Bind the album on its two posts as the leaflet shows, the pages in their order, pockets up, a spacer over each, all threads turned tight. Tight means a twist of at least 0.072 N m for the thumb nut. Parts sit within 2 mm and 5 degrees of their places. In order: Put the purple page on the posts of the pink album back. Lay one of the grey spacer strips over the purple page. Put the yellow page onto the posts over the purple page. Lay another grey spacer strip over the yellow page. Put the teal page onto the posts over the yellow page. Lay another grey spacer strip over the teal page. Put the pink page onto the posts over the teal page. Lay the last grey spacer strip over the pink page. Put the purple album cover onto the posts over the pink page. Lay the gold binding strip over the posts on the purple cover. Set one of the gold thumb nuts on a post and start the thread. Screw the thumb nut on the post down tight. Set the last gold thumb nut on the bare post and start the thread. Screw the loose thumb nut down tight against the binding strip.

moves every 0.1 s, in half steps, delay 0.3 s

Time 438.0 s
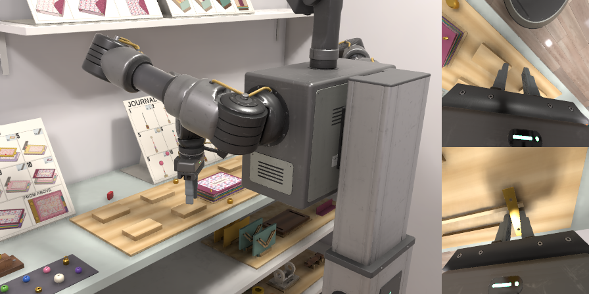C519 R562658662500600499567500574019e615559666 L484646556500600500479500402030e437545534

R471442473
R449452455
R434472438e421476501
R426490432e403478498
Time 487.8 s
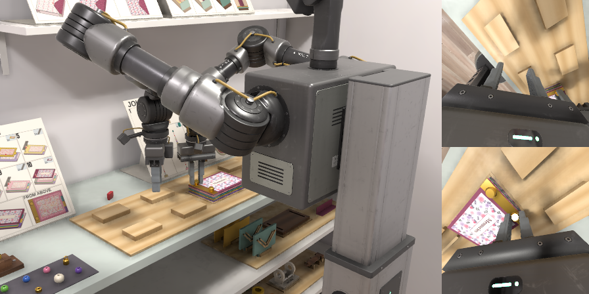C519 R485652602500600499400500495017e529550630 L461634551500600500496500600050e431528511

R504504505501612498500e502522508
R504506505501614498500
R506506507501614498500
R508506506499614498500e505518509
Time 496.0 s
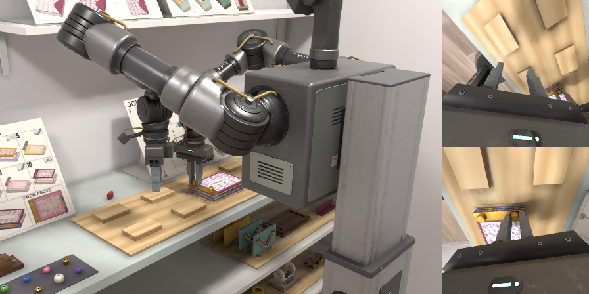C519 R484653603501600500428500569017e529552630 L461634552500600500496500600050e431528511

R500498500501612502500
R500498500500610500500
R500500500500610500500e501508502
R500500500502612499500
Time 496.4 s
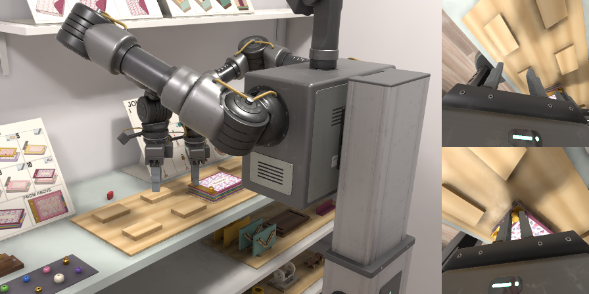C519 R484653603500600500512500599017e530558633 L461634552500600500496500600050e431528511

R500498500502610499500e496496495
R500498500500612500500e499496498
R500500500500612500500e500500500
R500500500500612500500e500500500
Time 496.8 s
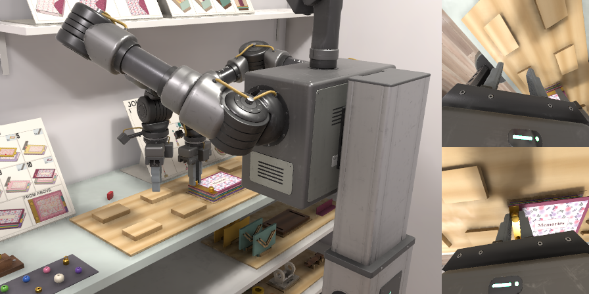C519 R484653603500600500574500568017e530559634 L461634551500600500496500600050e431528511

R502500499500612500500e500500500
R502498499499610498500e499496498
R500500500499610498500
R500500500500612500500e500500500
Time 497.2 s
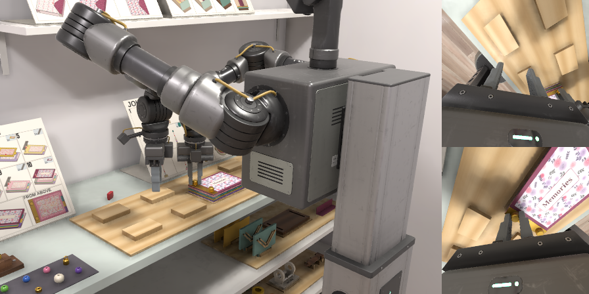C519 R484653603500600500600500492017e530559634 L461634552500600500496500600050e431528512

R502498499500612500500e500500500
R502500499500610500500e499492498
R500500500499610498500
R500500500499612498500e500500500
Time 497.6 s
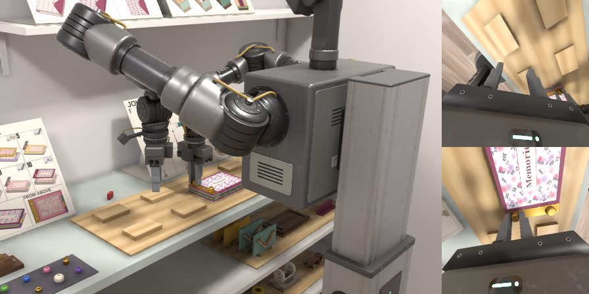C519 R484653603500600500562500422017e531559634 L461634552500600500496500600050e431528512

R500500500500612500500e500500500
R500500500502588499510
R500498500500544500506
hold
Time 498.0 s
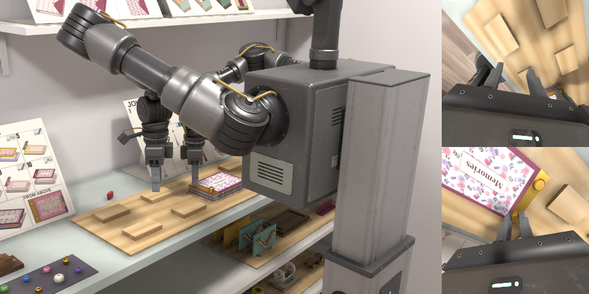C519 R484653603500600499486499401017e531559634 L461634552500600500496500600050e431528511

hold
hold
hold
hold
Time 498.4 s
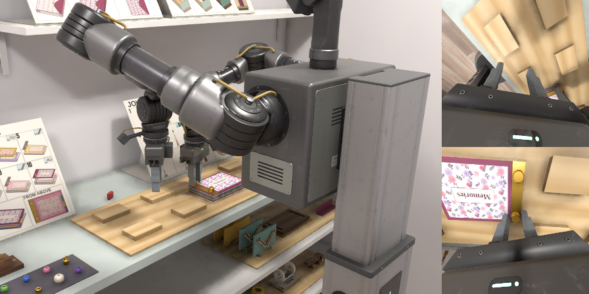C519 R484653603500600499458500409023e531560634 L461634552500600500496500600050e431528511

hold
R502500499500454500500
R502500499500408500500
R499500498500386500500e495470489
R499500498500386500500
R500500500500388500500
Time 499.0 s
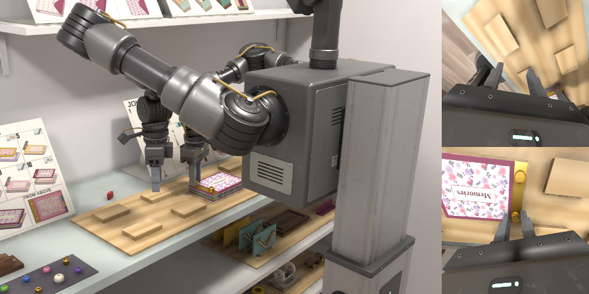C519 R484653603500600500489500401023e530559634 L461634552500600500496500600050e431528511

R500500500500386500500e497470489
R501498502500384500500
R500498500500386500500
R500500500498386501500e495472485
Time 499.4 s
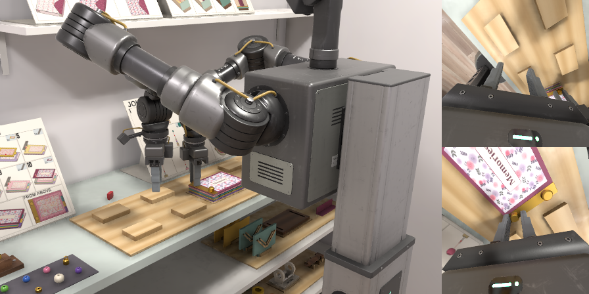C519 R484653603500600500566500425023e529553631 L461634552500600500496500600050e431528511

R502500499498386501500
R500498500501386502500
R500498500501386502500e498488492
R500500500500386500500e500500500
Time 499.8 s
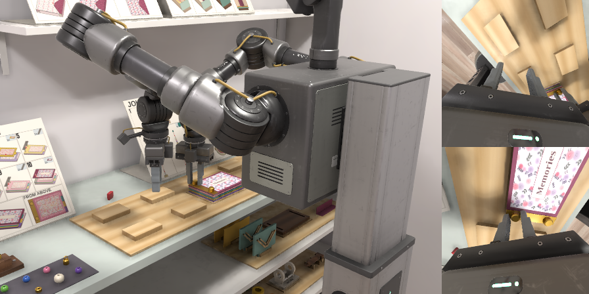C519 R484653603501600500599499489023e528547627 L461634552500600500496500600050e431528511

R500500500500386500500e500502500
R500500500500386500500e501504502
R500500500500386500500
R500500500500386500500e501500502
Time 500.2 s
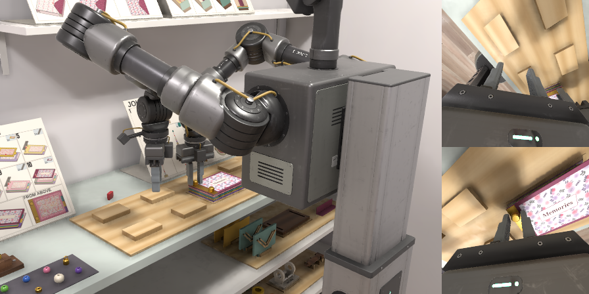C519 R484653603500600500567500574023e528545626 L461634552500600500496500600050e431528511

R500500500498388501500
R500500500498386501500e501502502
R500500500500386500500e501504502
R501500502500386500500e500500500
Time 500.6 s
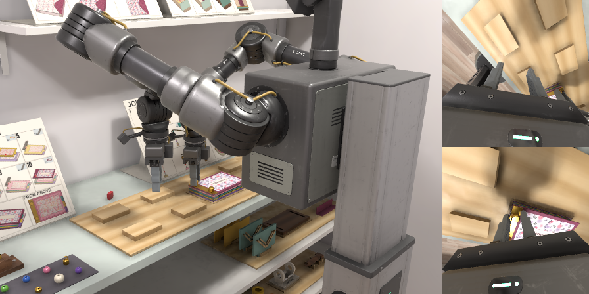C519 R484653603500600500501500600023e528545626 L461634551500600500496500600050e431528511

R500500500500386500500e500500500
R500498500500386500500e500500500
R502500499500386500500e501502502
R500500500498386501500
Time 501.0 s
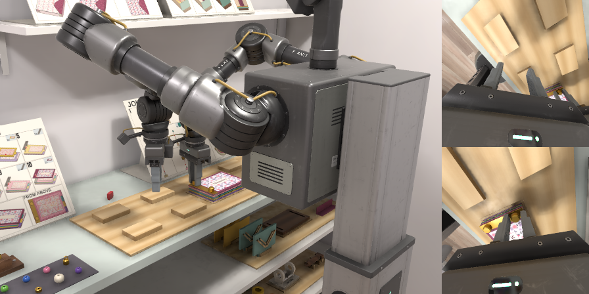C519 R484653603500600500420500559023e528545626 L461634552500600500496500600050e431528511

R500500500498392501500e500500500
R500498500500432500500
hold
R500500500500496500500
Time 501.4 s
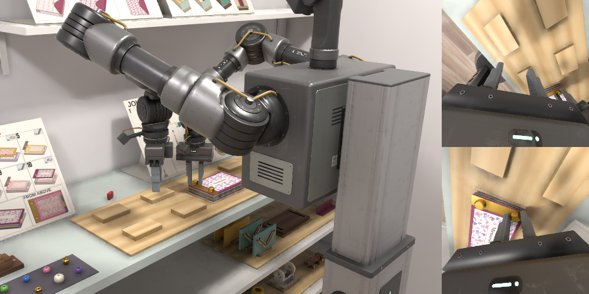C519 R484653603500600500400500491023e528545626 L461634552500600500496500600050e431528511

R500500500500500500490
hold
hold
hold
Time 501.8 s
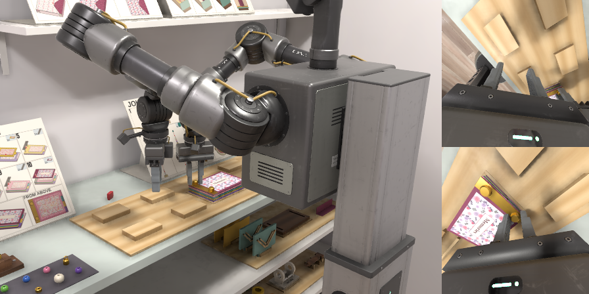C519 R484653603500600500404500471023e528545626 L461634552500600500496500600050e431528511

hold
hold
R502500499500508500500
R502500499500546500500
R500500500500588500500
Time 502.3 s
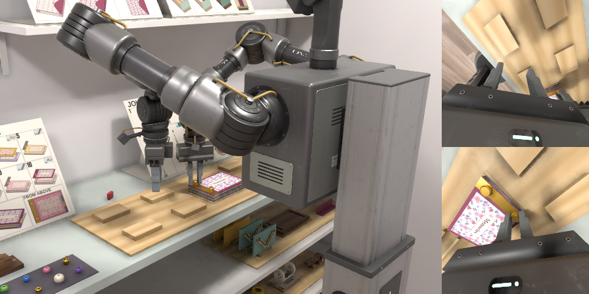C519 R484653603500600500404500471017e528545626 L461634552500600500496500600050e431528511

R500500500500610500500
R500500500500614500500
R500500500500614500500
R500500500500614500500
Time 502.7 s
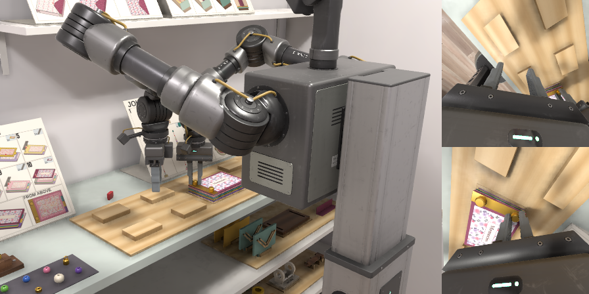C519 R484653603500600500406500534017e528549629 L461634552500600500496500600050e431528511

R500500500500614500500
R501500498500614500500
R500500500502614499500
R500500500502614499500
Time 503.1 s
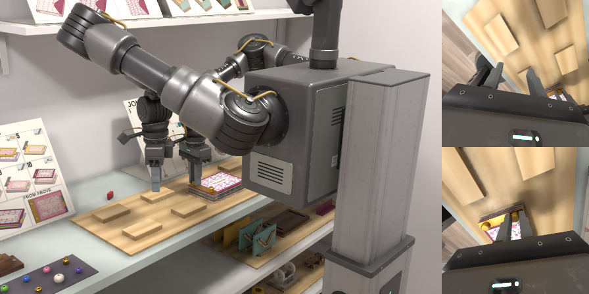C519 R484653603500600500453501588017e530555632 L461634552500600500496500600050e431528511

R500500500500614500500e500502500
R501500498500614500500
R501500498500614500500e499494498
R500500500500614500500
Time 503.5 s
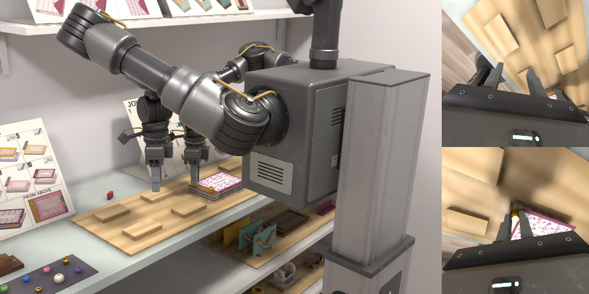C519 R484653603500600500534500594017e530559634 L461634552500600500496500600050e431528511

R500500500500614500500e500498500
R500500500500614500500e500500500
R500500500499614498500e500496500
R500500500499614498500e500500500
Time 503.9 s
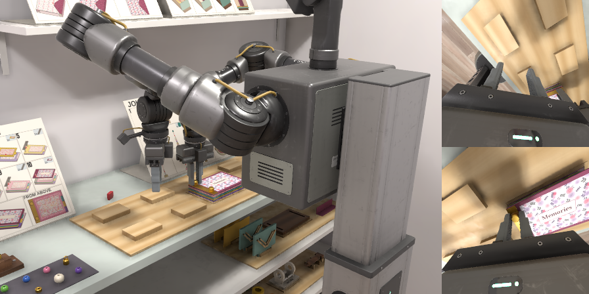C519 R484653603500600500592500538017e531559634 L461634552500600500496500600050e431528511

R500500500500616500500e500502500
R500500500502614499500e501502502
R500500500500614500500e500498500
R500500500500614500500e500500500
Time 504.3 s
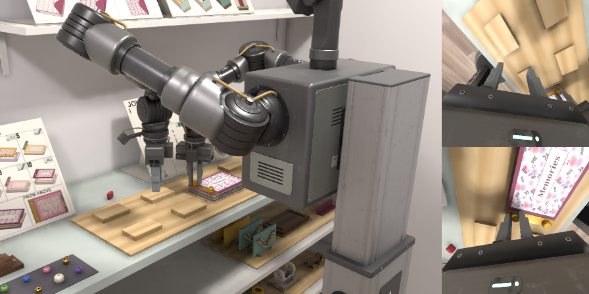C519 R484653603500600500585500447017e531559634 L461634552500600500496500600050e431528511

R500500500500614500500e499494498
R500500500500614500500e500502500
R500500500500614500500
R500500500500606500510e501520502
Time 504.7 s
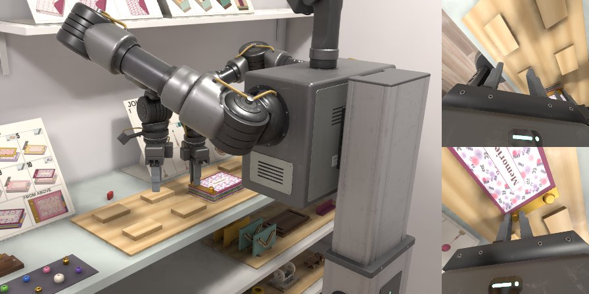C519 R484653603500600500518500402017e530559633 L461634552500600500496500600050e431528511

R500500500500568500506
R500500500500526500500
hold
hold
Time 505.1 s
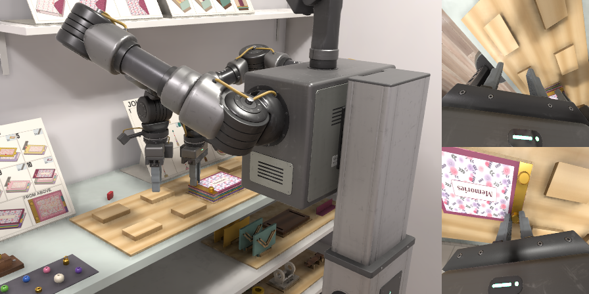C519 R484653603500600500460500408024e531562634 L461634552500600500496500600050e431528511

hold
R502500499500452500500
R502500499500406500500
R500500500500388500500e495472491
R499498498500386500500
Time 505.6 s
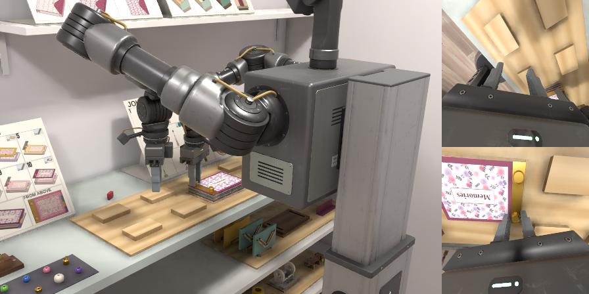C519 R484653603500600500469500405023e531561634 L461634552500600500496500600050e431528511

R499498498500386500500
R500500500500386500500e497472490
R501500502500386500500
R501498502500386500500
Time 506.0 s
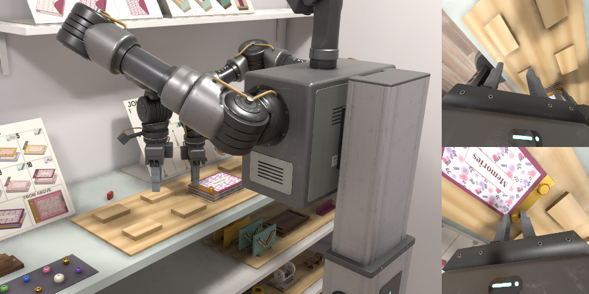C519 R484653603500600500549500413023e530556632 L461634551500600500496500600050e431528512

R502500499500386500500e492470481
R500500500500386500500
R500500500500386500500
R500498500498386501500
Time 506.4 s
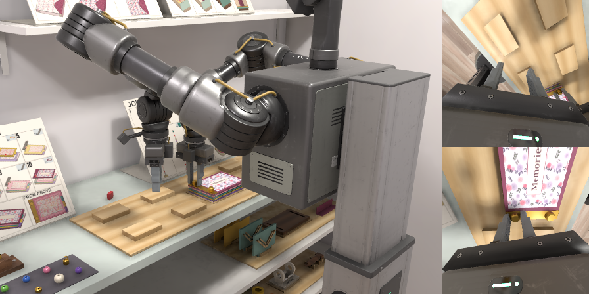C519 R484653603500600500595500468023e529550629 L461634552500600500496500600050e431528511

R500498500498386501500e498488492
R500500500500388500500e500498500
R500500500500388500500e500500500
R500500500500386500500e501502502
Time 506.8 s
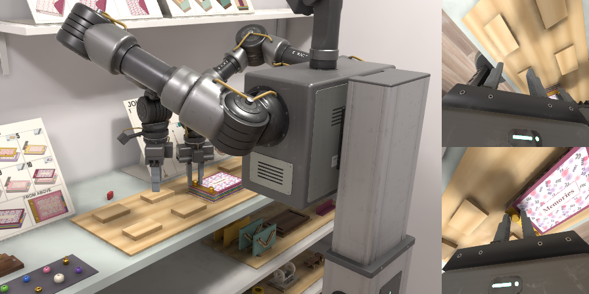C519 R484653603500600500587500550023e528545626 L461634551500600500496500600050e431528511

R500500500500386500500
R500500500500386500500e499498498
R502500499498386501500e503500503
R500500500498388501500e504502505
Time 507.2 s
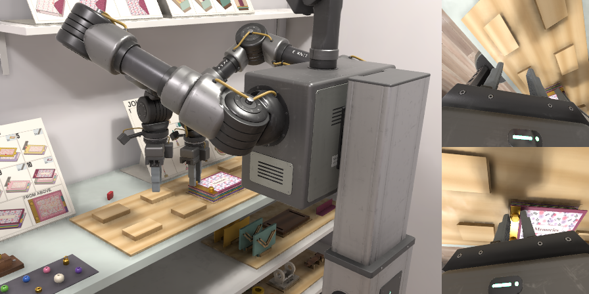C519 R484653603501600500511500599023e527545626 L461634552500600500496500600050e431528512

R500500500500386500500e501502502
R500500500500386500500e500500500
R500500500500386500500e501502502
R500498500498384501500
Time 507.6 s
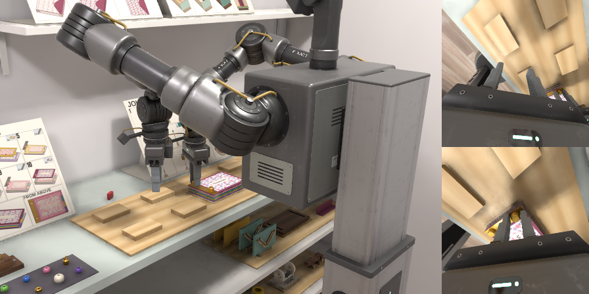C519 R484653603501600500434500575023e528546626 L461634552500600500496500600050e431528511

R500500500498384501500e500498500
R500500500500394500500
R502500499500434500500
R502498499500474500500
